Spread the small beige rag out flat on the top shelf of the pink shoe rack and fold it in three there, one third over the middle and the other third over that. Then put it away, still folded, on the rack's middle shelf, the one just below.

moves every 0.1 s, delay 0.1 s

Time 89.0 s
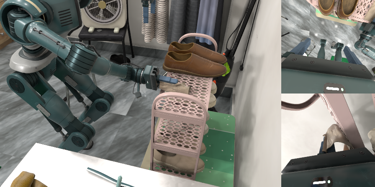C538 R538660477595500469510594532002e452616443 L510622547500600501471501404110e495583619

R501499502
hold
hold
hold
R501502503486500505500
R502504505471500510500
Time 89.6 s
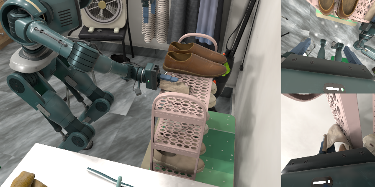C538 R538660478595500469506598520002e453615445 L510623547500600501471501404110e495583619

R503505507465500512500
R502507507469500511500
R501509505485500505500
R501511502503500499500
R500511500515500495500
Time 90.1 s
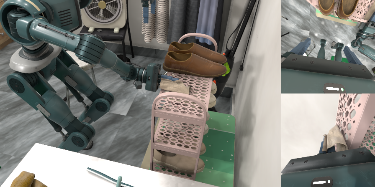C538 R539663481595500469491596472002e458612452 L510623548500600501471501404110e495583619

R499508499519500494500
R499506499513500496500
hold
hold
hold
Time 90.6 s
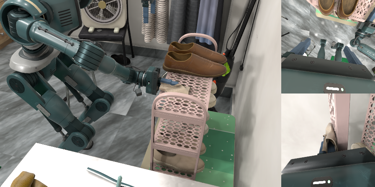C538 R539667481595500468498600494002e456617451 L510623547500600501471501404110e495583619

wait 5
R500499500500500500512
R500496500
R500493500500500500525
R500493500
R500494500501500500516
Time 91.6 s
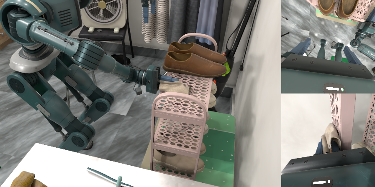C538 R539665481595500469498600494022e456616450 L510623548500600501471501404110e495583619

R500495499505500498500
R499496498512500496500
R499495497526500491500
R499496496537500487500e489511487
R499499496542500485500e488515488
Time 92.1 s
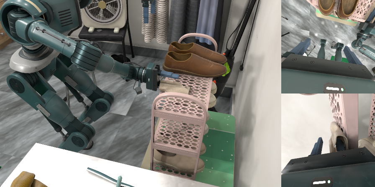C538 R539661481595500468504599515038e454616447 L510623548500600501471501404110e495583619

R499500497542500485500e488518490
R498502497541500485500
R499504498539500486500
R500506499537500487500
R500507500534500488500
